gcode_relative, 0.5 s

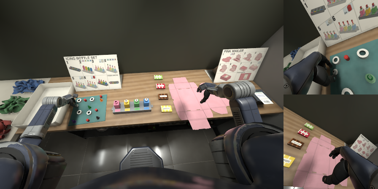R 410 -401 217, 0 0 -100, 97 -26 0, 68, tips 15 5 125, 24 88 125, 6 89 125, -10 41 66, -21 39 60. L 518 503 44, -1 0 -100, -92 -40 1, 15, tips 15 -26 125, 15 -68 125, 7 -44 74, -10 -40 66, -21 -39 59. Base. Camera 105 -5 710, 57 -4 -82, -7 -100 0

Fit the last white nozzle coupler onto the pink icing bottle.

T1 G91 G1 X0.0 Y0.0 Z0.0 A0.0 B0.0 C0.0 S67.9
T2 G91 G1 X-0.1 Y-0.3 Z-11.4 A0.0 B-0.2 C0.3 S14.8
